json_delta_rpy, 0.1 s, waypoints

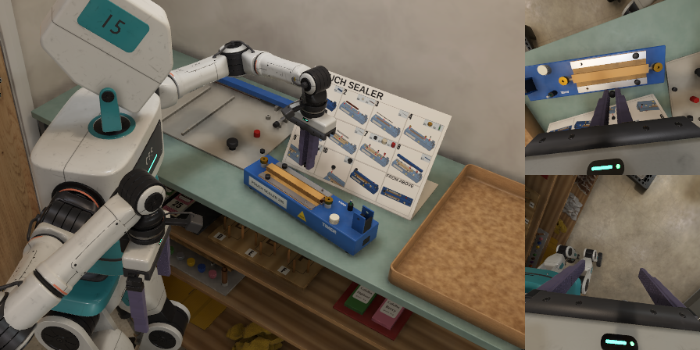R 260 -340 265, 0 0 -100, 0 -100 0, 128. L 476 317 119, -1 0 -100, -83 55 1, 14. Base. Camera 581 -1134 1250, -12 77 -63, 98 18 3

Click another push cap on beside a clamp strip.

{"right": {"position": {"x": 0.0, "y": -0.2, "z": -0.1}, "rotation": {"roll": 0.1, "pitch": 0.1, "yaw": 0.0}}, "left": {"position": {"x": 34.4, "y": -31.4, "z": -1.1}, "rotation": {"roll": -0.2, "pitch": -0.9, "yaw": -0.1}, "grip": 0.05}, "base": {"forward": 0.0, "left": 0.1, "turn_left": 0.0}}
